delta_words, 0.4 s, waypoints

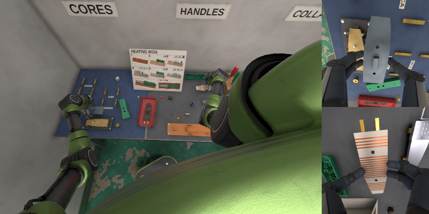R 361 890 614, 0 100 -1, 4 -1 -100, 43, tips 0 -30 129, 12 31 131, -12 30 131. L -470 850 403, 0 100 -1, 4 1 100, 50, tips 0 35 145, 12 -32 146, -12 -33 146. Base. Head -28 63. Camera 944, 0 89 45, 100 0 0

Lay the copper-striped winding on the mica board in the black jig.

R right 1 up 42 tipaway 0 close 15t500508497i500495499m500493498 L up 1 away 1 close 14t500490498i500507498m500508499 B500500500
